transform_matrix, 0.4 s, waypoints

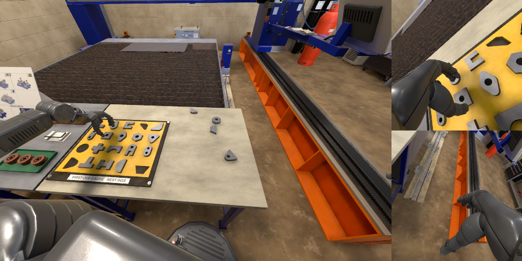R 331 -399 1063, 0 0 -100, 100 0 0, 96, tips 15 -12 123, 21 106 124, 4 106 125, -13 107 122, -28 104 102. L 354 610 923, 1 0 -100, -97 -24 -1, 60, tips 14 -10 125, 24 -84 126, 7 -84 126, -10 -41 61, -22 -41 54. Base. Head 20 45. Camera 81 29 1392, 64 24 -73, 34 -94 -1
right matrix: 0.000 1.000 -0.002 0.331 1.000 0.000 0.001 -0.399 0.001 -0.002 -1.000 1.063; gripper: 0.096; thumb: 0.015 -0.012 0.123; index: 0.021 0.106 0.124; middle: 0.004 0.106 0.125; ring: -0.013 0.107 0.122; little: -0.028 0.104 0.102
left matrix: 0.243 -0.970 0.006 0.354 -0.970 -0.243 -0.003 0.610 0.005 -0.005 -1.000 0.923; gripper: 0.060; thumb: 0.014 -0.010 0.125; index: 0.024 -0.084 0.126; middle: 0.007 -0.084 0.126; ring: -0.010 -0.041 0.061; little: -0.022 -0.041 0.054
base: 0.000 0.000 0.000
head: 0.350 0.784

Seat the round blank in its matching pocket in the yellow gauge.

right matrix: 0.000 1.000 -0.002 0.331 1.000 0.000 0.002 -0.399 0.002 -0.002 -1.000 1.063
left matrix: 0.105 -0.994 0.000 0.431 -0.994 -0.105 -0.003 0.487 0.003 0.001 -1.000 0.929; gripper: 0.062; thumb: 0.015 -0.008 0.125; index: 0.024 -0.085 0.126; middle: 0.007 -0.085 0.126; ring: -0.010 -0.041 0.065; little: -0.022 -0.040 0.058
